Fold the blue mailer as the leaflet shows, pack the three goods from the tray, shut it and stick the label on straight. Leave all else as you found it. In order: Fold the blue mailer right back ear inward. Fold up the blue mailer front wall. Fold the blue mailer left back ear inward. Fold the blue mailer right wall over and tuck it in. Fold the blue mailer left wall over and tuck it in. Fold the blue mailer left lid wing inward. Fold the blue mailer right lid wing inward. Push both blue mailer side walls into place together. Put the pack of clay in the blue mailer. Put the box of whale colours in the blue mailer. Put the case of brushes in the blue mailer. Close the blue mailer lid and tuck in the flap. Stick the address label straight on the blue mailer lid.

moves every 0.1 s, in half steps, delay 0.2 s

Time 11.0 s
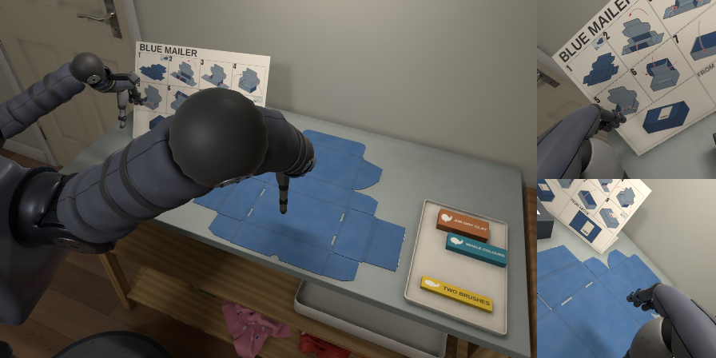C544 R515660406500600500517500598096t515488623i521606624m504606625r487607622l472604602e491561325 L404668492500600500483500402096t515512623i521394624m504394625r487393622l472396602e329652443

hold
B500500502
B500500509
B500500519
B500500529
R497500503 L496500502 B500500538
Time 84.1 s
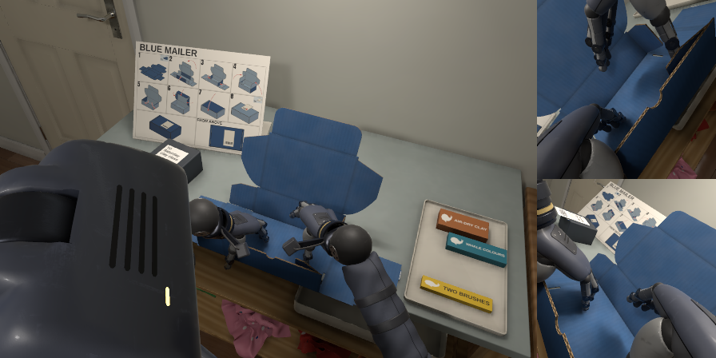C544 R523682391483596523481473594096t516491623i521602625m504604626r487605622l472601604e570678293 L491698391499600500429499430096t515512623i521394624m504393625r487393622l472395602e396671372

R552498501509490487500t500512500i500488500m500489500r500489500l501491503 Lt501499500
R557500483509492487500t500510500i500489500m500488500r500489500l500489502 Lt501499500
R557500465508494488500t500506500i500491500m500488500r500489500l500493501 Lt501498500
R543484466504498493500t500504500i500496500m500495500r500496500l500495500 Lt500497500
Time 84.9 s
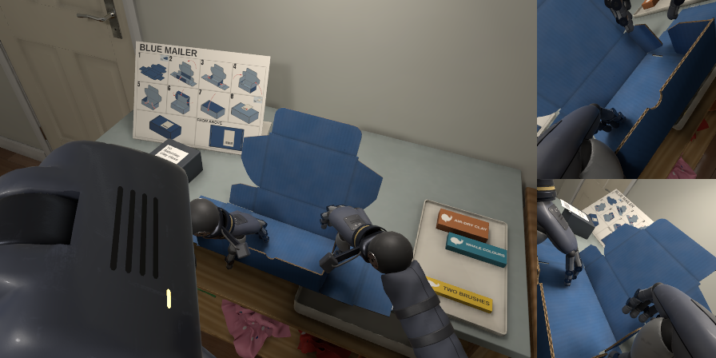C544 R538675385493596528466471590054t515513625i521581625m504583625r488582622l473583609e582669285 L491698391499600500429499430096t516508623i521394624m504394625r487393622l472395602e396671372

R448494499478454486500t500496500i500501500m500498500
R450510509478452486500
R459526523479452487500i500503500
R471548528482458490500
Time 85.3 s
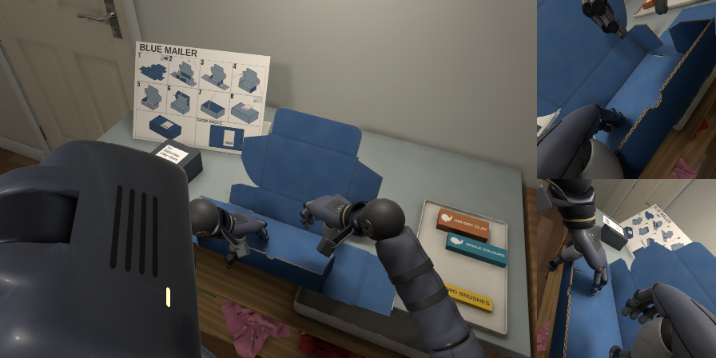C544 R528673385496599512436488576049t515516624i521579625m504580625r488581622l473583609e582662300 L491698391499600500429499430096t515508623i521394624m504394625r487393622l472395602e396671372

R479566524485468493500
R488578516491480495500
R496584507
R500574503
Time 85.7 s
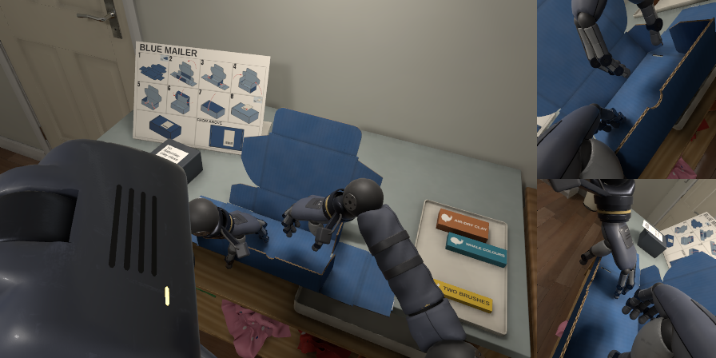C544 R523686389500600500419500559052t515513624i521580625m504580625r488581622l473583609e576662309 L491698391499600500429499430096t515508623i521394624m504394625r487393622l472395602e396671372

R502556501500500500500
R500540503
R499530502
R503526500 L494496498
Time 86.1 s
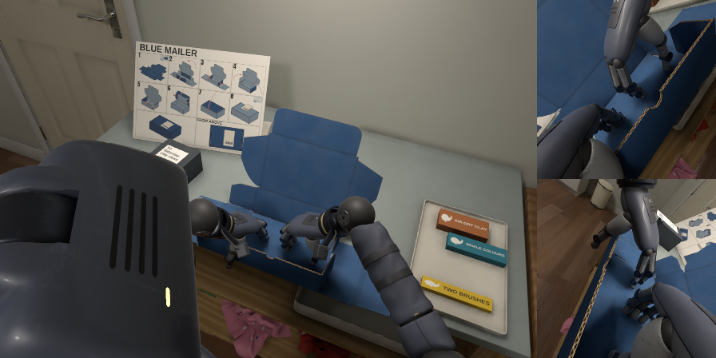C544 R523698389500600500419500558051t515513624i521579625m504580625r488581622l473583609e574667307 L491698391499600500429499430096t515508623i521394624m504394625r487393622l472395602e396671372

R503526500 L496460499
Ri500503500 L500422503m500505501
Rt500502501 L503402503496500502500t500503500m500493499
Ri500504501 L503426503t500504500m500490498
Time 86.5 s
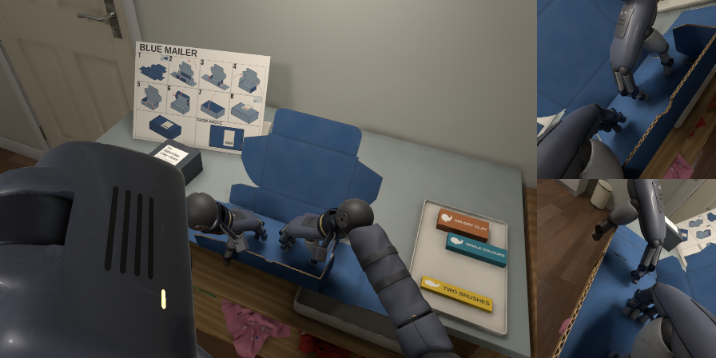C544 R523698389500600501419500558052t515512624i521578625m504580625r488581622l473583609e574667307 L490686391497600497429496430095t515508623i521394624m504404627r487393622l472395602e399668375

Ri500504501m499501501 L502468504
Rt500502501i500505501 L502496504
Rt500503500
L502502504
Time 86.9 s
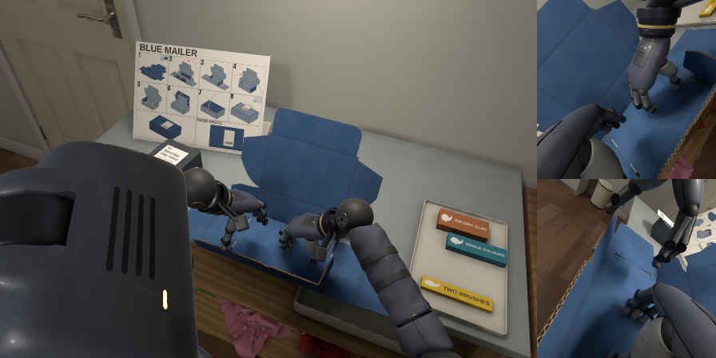C544 R523698389501600501419500558052t515512625i521578625m504580625r488581622l473583609e573667307 L490679390496600497429495430096t515512623i521394624m504394625r487393622l472395602e402664378

Ri500506501
Rt499503500
Ri500507500
Ri500507500
hold
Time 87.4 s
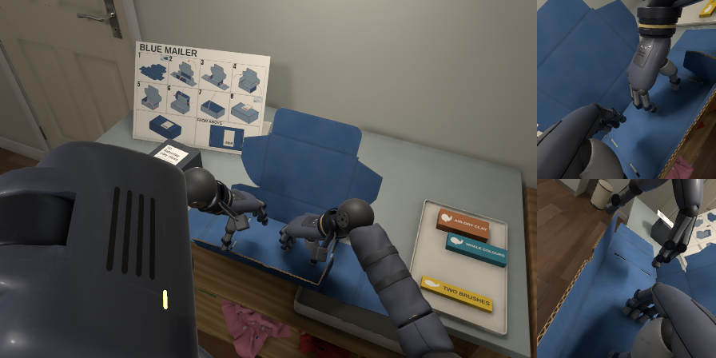C544 R523698389500600501418500558052t515513625i521578626m504581625r488581622l473583609e574667307 L490679390496600496429495430096t515512623i521394624m504394625r487393622l472395602e402664378

Ri500506500
hold
Rt499503500
Rm501500500
Ri500504500
Ri500503500
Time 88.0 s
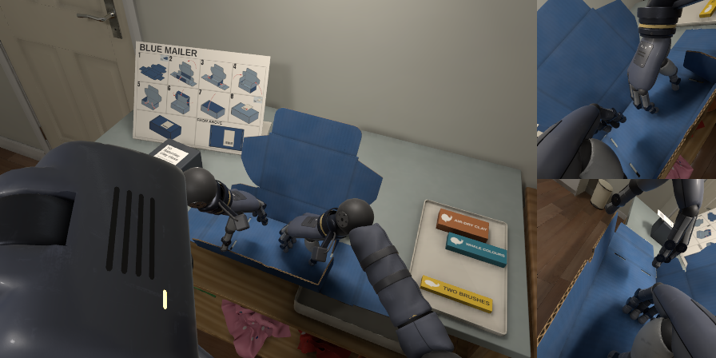C544 R523698389501600501419500558053t515513624i521582625m504581625r488581622l473583609e574667307 L490679390496600496429495430096t515512623i521394624m504394625r487393622l472395602e402664378

Rt499504500
hold
Ri500502501
Rm500500501
hold
Ri500501501
Ri500501500m499500500
hold
Rt499505499
hold
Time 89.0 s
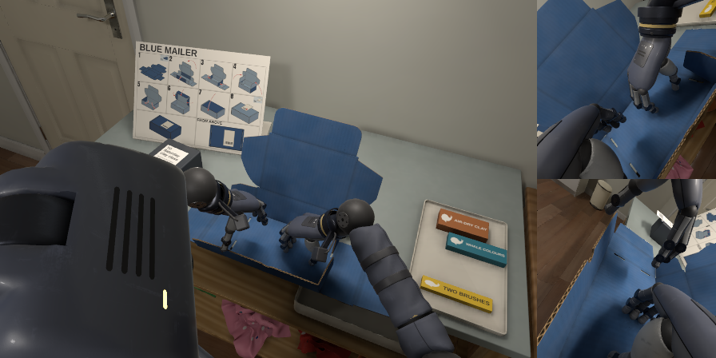C544 R523698389500600501419500558053t515513624i521582626m504580625r488581622l473583609e574667307 L490679390496600496429495430096t515512623i521394624m504394625r487393622l472395602e402664378

L503502505
Ri500500501
Rt499506500
hold
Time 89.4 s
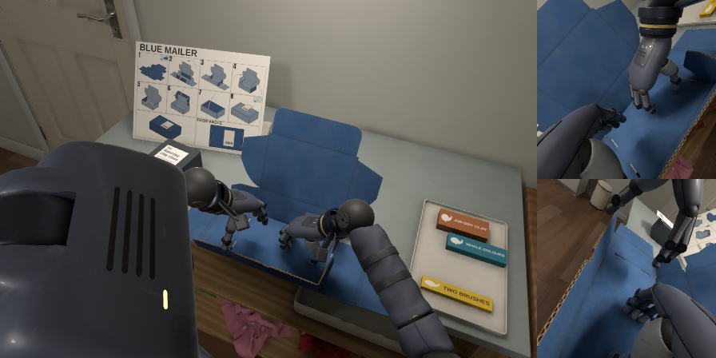C544 R523698389500600501419499558053t515512624i521581626m504580625r488581622l473583609e574667307 L491679391496600496429495430096t515512623i521394624m504394625r487393622l472395602e402664379

hold
Ri500499500
hold
Rt499504501
Rm501500500
Ri500499500
hold
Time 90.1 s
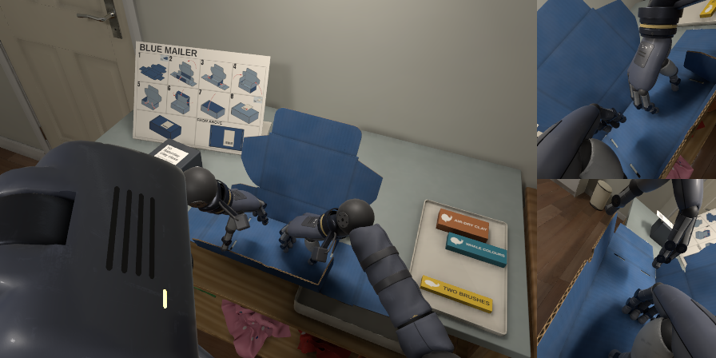C544 R523698389500600501419500558051t515514624i521581626m504580625r488581622l473583609e574667307 L491679391496600496429495430096t515512623i521394624m504394625r487393622l472395602e402664379

Rt500503500
hold
hold
Ri500499500m499500500
Rt500503500
Rm499501500
Ri500498500
hold
Rt500502500
hold
Ri499498500
Rm501501501
hold
hold
Ri500498500
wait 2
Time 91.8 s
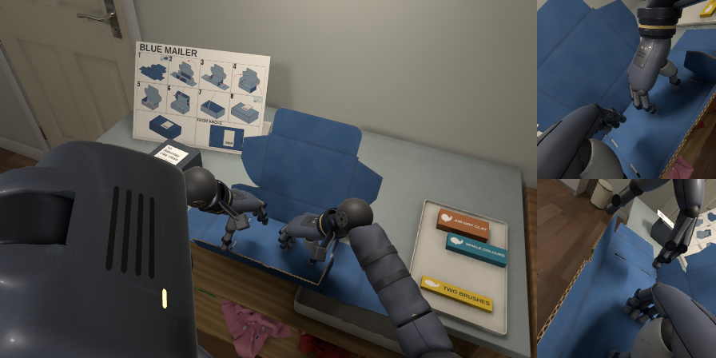C544 R523698390501600501419500558052t515513624i521580625m504580625r488581622l473583609e573667307 L491679391496600496429495430096t515512623i521394624m504394625r487393622l472395602e402664379

Rt500502500
hold
L499502504500498500500t500494501i500505501m500503500r500502500l500502501
R505530497 L479496521500486484500t500484501i500516501m500511500r500511500l500508504
R505534497 L453486542502472467500t500484501i500516501m500512500r500512500l500508504e411504468
Rm500501500 L436482553503464457500t499488500i500512500m500512500r500511500l500506503e389502454
R504536498 L434482554502464454500m500505500r500504500l500505503
Rt500502500i500498500 L437486551502464454500m500505500r500505500l500507503
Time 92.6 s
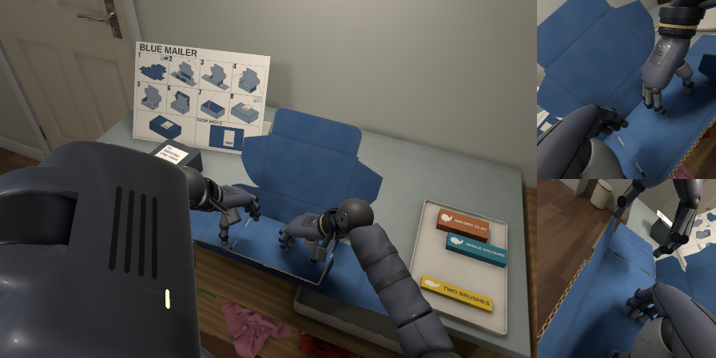C544 R523698390501600501419500558052t515513624i521580625m504580625r488581622l473583609e573667307 L484677396513599498439506421075t516497624i521410625m504405625r487404622l472403606e387665373

L437486551502462454500m500504500r500505500
Rm499502501 L440490554501462453500
R505534497 L446494559500464455500
Ri500499501 L473508574493478465500
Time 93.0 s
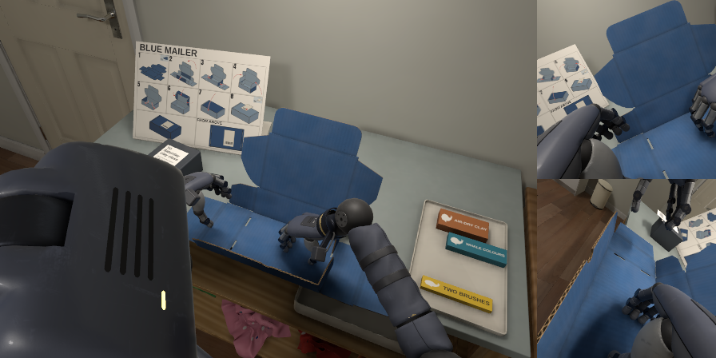C544 R523698390500600501419500558052t515513624i521580625m504580625r488581622l473583609e573667307 L471672407545589508469524408067t515494624i521412625m504411625r487411622l472411609e367665358

Rt500503501i500499501 L506520590487494478500
Rm500503501 L531528598484506488500
L541534596481514494500
L545534595480518496500
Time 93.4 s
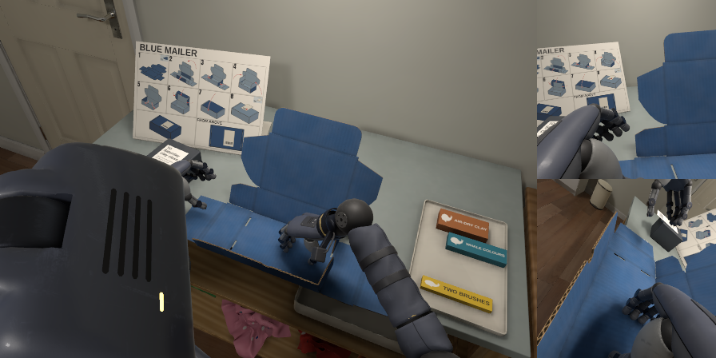C544 R523698390500600501419499558052t515513624i521580625m504580625r488581622l473583609e573667307 L468673423563577510486523404067t515494624i521412625m504412625r487412622l472411609e369666358

L548534594481518497500
L549534596481518497500
L549534596481518497500
Ri500500501 L545536576484516497500
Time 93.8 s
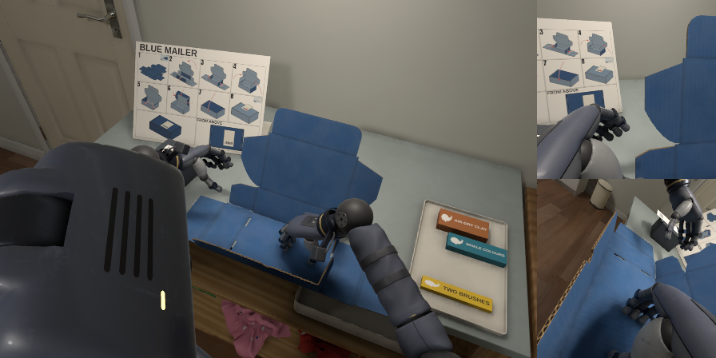C544 R523698390500600501419500558052t515513625i521580626m504580625r488581622l473583609e573667307 L477680442566575491475510404067t515494624i521412625m504412625r487412622l472411609e384664372

L543542548487512499500
R505536497t500503500 L536548513493508502500
Ri500501500 L526548483
Rm500501500 L504532461500500500500
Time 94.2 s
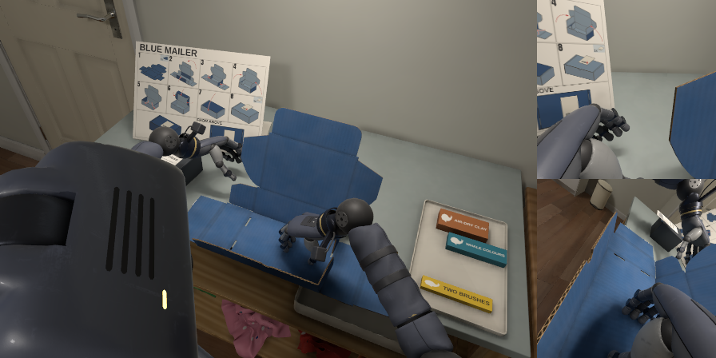C544 R523698390500600501419499558052t515513625i521579626m504581626r488581622l473583609e573667307 L486687455566571476465500406067t515494624i521412625m504412625r487412622l472411609e400663379

L485508453497498497500
Rm500499500 L478494449494496495500
Ri500501500 L483492446492496491500
L496492446491498489500t501501500
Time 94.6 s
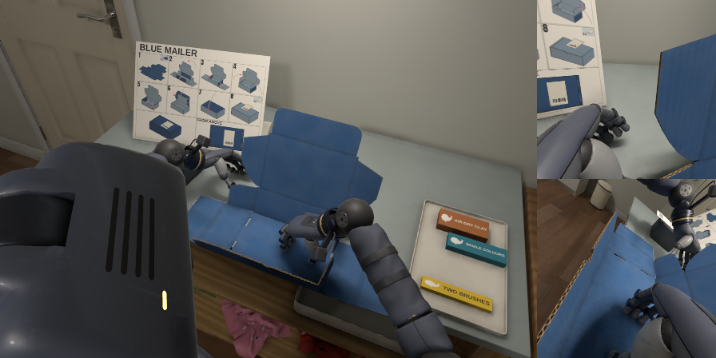C544 R523698390500600501419499558053t515513624i521580626m504582625r488581622l473583609e573667307 L485692446567570475465500406066t515493624i521412625m504412625r487412622l472411609e392667373

L508492448489498491500
L521494457491498489500
Rm500499500 L532496467491498486500t501502501
L541496480490500481500
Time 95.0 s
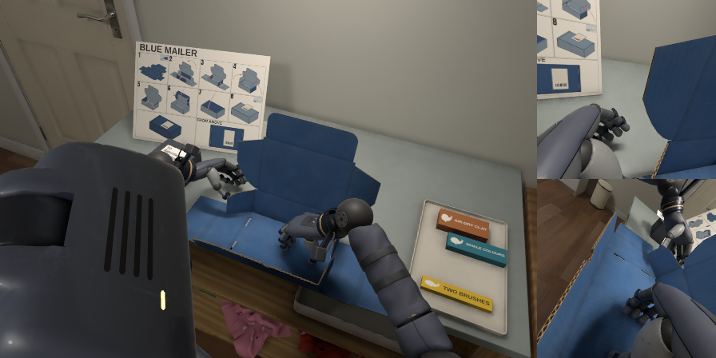C544 R523698390500600501419500558053t515513624i521580625m504582625r488581622l473583609e573667307 L485689433572564473468496405066t514493624i521412625m504412625r487412622l472411609e385670368

Rm500498500 L545496491490502475500t502502500
L541498501490502472500
Ri501502500 L539502504488500474500t502501500e529518494
L524504505492500482500
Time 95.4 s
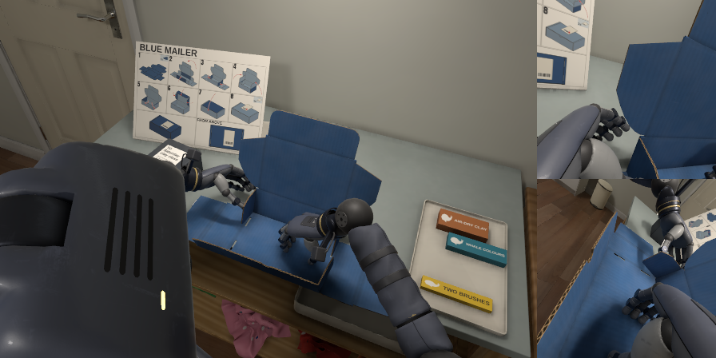C544 R523698390500600501419500558053t515513624i521580625m504582625r488581622l473583609e573667307 L493687429581550469467495406067t514494625i521412625m504412625r487412622l472411609e390674365

Rt500504500m500497500
hold
hold
Lt501499500
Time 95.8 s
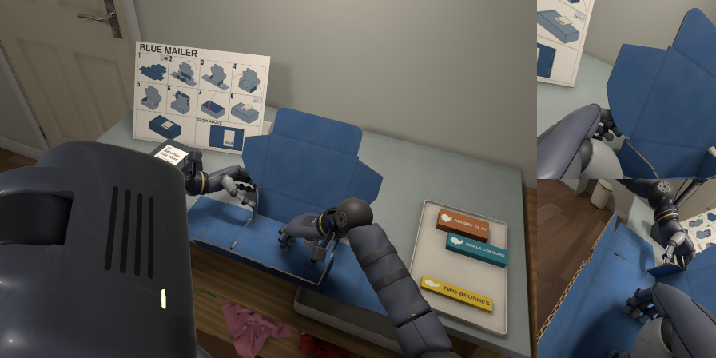C544 R523698390501600501419500558053t515513624i521580625m504581625r488581622l473583609e573667307 L497686429586539467466495406068t515495625i521412625m504412625r487412622l472411609e393676365

L505504504
Ri500503501m500497501 L506506502
Rm500496501
hold
hold
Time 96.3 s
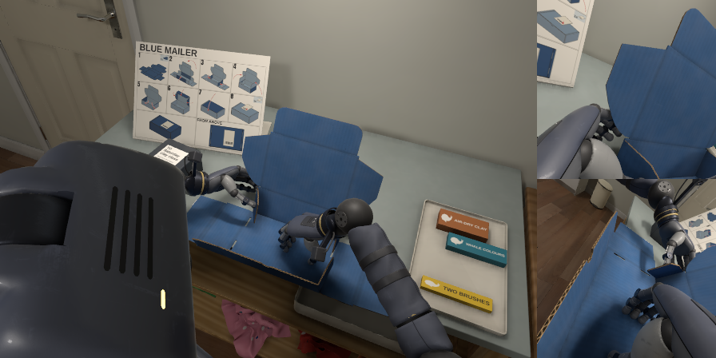C544 R523698390501600501419500558053t515513624i521580625m504581625r488581622l473583609e573667307 L497686429586540467466495406067t515494625i521412625m504412625r487412622l472411609e393676365

L507504504497500495500t500494500i500507500m500507500r500506500l500504500
Rt499505501m500496500 L514504502495500490500t500489500i500513500m500512500r500512500l500510500
L517504502492502488500t500489500i500512500m500512500r500512500
Ri500504500 L519504503493502486500t500489500i500508500m500512500r500512500
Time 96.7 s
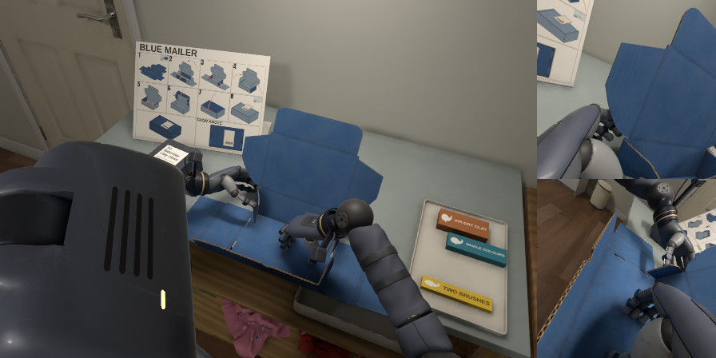C544 R523698390500600502419499558052t515513624i521579626m504581626r488581622l473583609e573667307 L498686429587537466466495406062t515492625i521416625m504416625r487415622l473415610e394677364

L517504504495500488500t500495500i500496500m500512500r500512500l500506499
L516504503495500490500t500502500i500498500l500507500
L514504502495500493500t501497499i500505499m500498499r500502500
L514504502494500495500t501494499i500511499m500497499r500499500
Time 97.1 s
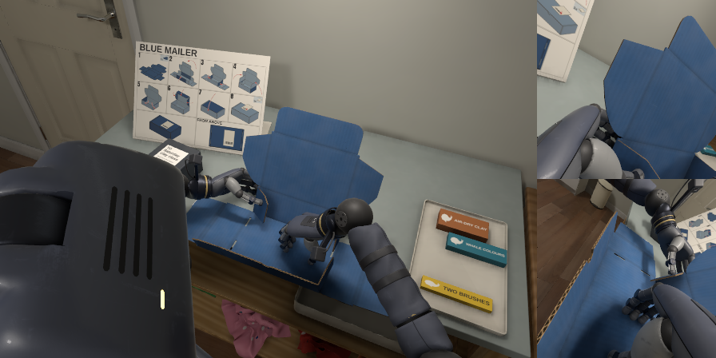C544 R523698390501600501419500558051t515514625i521580625m504579625r488581622l473583609e573667307 L501686428589527464464494407041t514483625i521423625m504431625r487431622l473424609e398680363

Rt499504500m500499500 L513506503494500498500t501492499r500501500l500504500
Ri500504500 L511506502494500500500t501493499i500504500m500501500
Rt500504499 L510508501494500500500t501494499m500502500r500504500l500504500
L509508502i500501500m500503500
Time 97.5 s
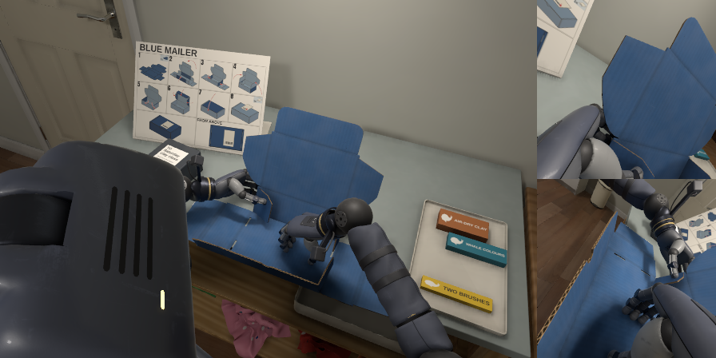C544 R523698390501600501419500558051t515514625i521580625m504579625r488581622l473583609e573667307 L503686428590523463464492407034t515479624i521432624m504430624r487432622l472430610e400680362

L509506502497500500500t500496500i500502500r500503500l500503500
L507506504t500497500i500503500m500502500
Rm500499500 L507506504t500497500m500502500
L507506504t500496500i500503500m500503500r500502500l500502500
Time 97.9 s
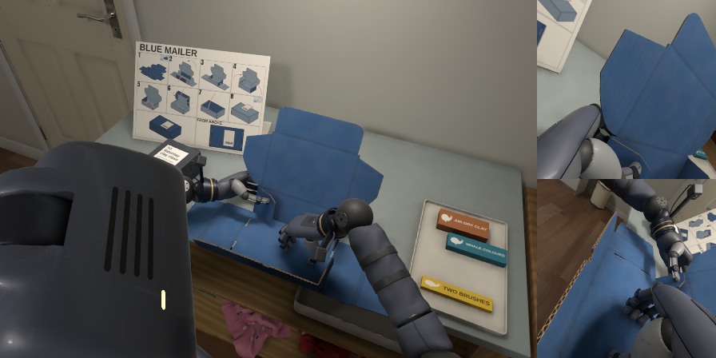C544 R523698390501600501419500558052t515513624i521580625m504580625r488581622l473583609e573667307 L504686427590522462464490407027t515475623i521433625m504432624r487436622l472434610e401680363

L504506501t500496500i500503500r500502500l500502500
Rm501500500 L506506500t501495499i500504499m500503500r500503500l500503500
Ri500503501 Lt501494499i500505499m500503500r500503500l500503500
Lt501493499i500506499m500504500
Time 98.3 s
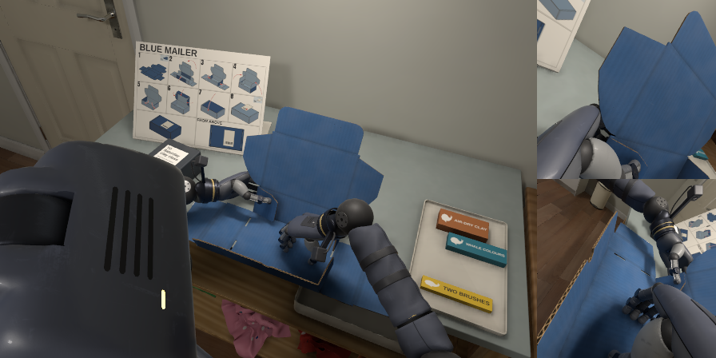C544 R523698390500600501419500558052t515514624i521581625m504580625r488581622l473583609e573667307 L505687427590522462464490407020t515471623i521436625m505436624r487439622l472436610e401681362

Rt499503501m500500501 L503504503t501493499i500506499r500502500l500502500
Lt500492498i499507498m500504499r500502500l500502500
Lt500492498i499508498m500504499r500503500l500503500
Rm499501500 Lt500495499r500503500l500503500
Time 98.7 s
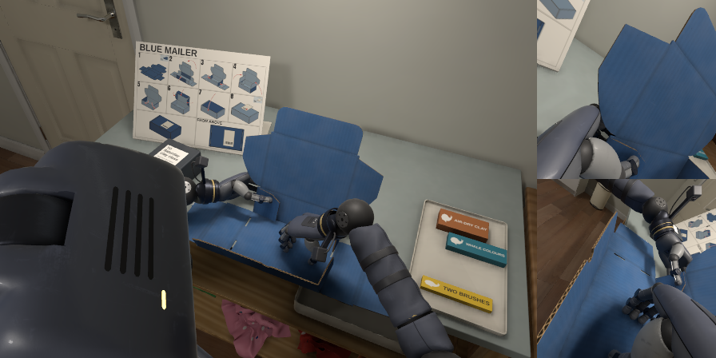C544 R523698390500600501419499558051t515514624i521580625m505580625r488581622l473583609e573667307 L505687427590522462464490407012t516466623i521439624m505439624r487441622l472439610e401681362

L502504504t500498499i500504499m500501500r500502500
L497502503t500499500i500501500m500499501r500499500l500499500
Ri501503500 L494502500t500501500i500499500m500497501r500497500l500497500
L490500499502502501500t500502500i500497500m500496500r500495500l500495500
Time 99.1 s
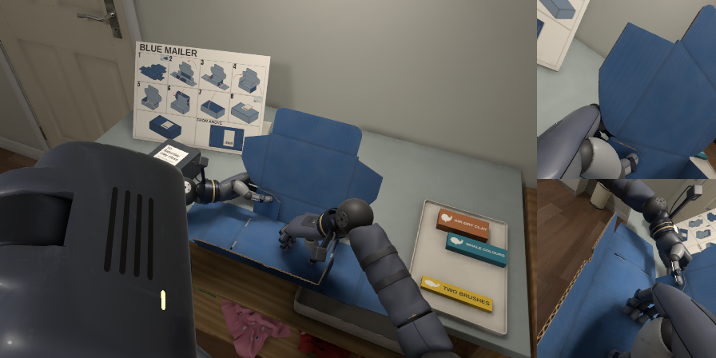C544 R523698390500600501419500558051t515514625i521580626m504580625r488581622l473583609e573667307 L505687427590522462464490407008t516464622i521441624m505443624r487444622l472442610e401681362

L489500498504506501500t500504500i500496500m500495500r500495500l500495500
Rt500502500 L489500498506504500500t500504500i500496500m500495500r500495500l500495500
L489504501507500501500t500515501i500487500m500485501r500487500l501486500
L487516499513492501500t499522501i500482500m500483501r500482500l500484500
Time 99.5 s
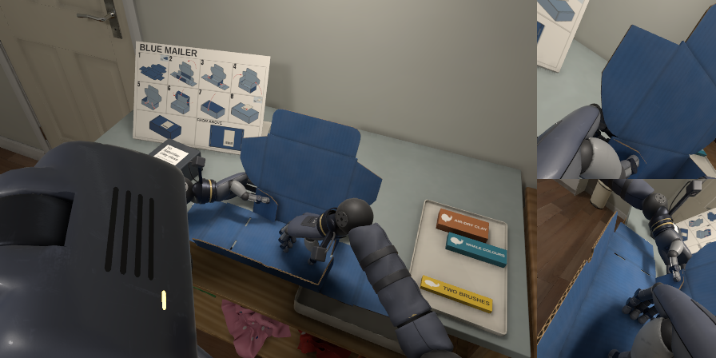C544 R523698390501600501419500558051t515514625i521581625m504580625r488581622l473583609e573667307 L503686425589523460461492408017t516468623i521436625m505438624r487439622l472437610e399681361

Rt499502500 L484528497521484500500t499523501i500484500l500486500
Rt499501500 L482532487538484496500t499516500i500493500r500491500l500491499
Ri500502501 L482526481551488494500t500502500i500500501
L483526483554494502500t500496500i500502500
